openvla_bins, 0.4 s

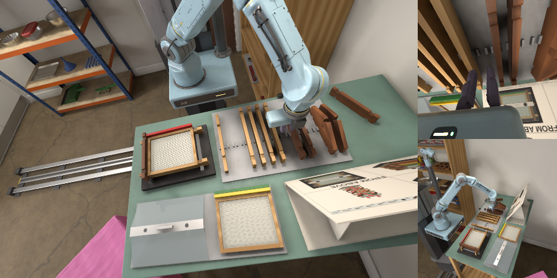R 263 -38 628, 19 49 85, 98 -19 -10, 18. Base. Camera 650, -19 -48 -86

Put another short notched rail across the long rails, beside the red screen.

130 129 130 128 128 128 66 128 128 128
